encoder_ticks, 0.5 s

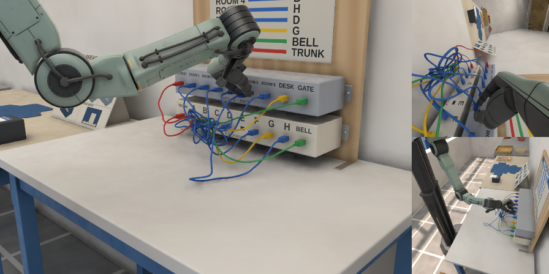R joints 51 22 88 57 -86 -120, 606 -349 179, 67 -26 -69, 44 89 10, 2, tips 17 41 148, 22 70 149, 8 54 77, -14 51 68. Torso joints 757. Base. Camera -422 -690 366, 88 38 -27, 39 -92 -2
2629,2300,3046,2692,1068,686,2,17,41,148,22,70,149,8,54,77,-14,51,68,757,0,0,2048

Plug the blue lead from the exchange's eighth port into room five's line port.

2621,2315,3021,2689,1079,681,0,18,47,147,22,65,148,8,54,76,-14,51,68,757,0,0,2048
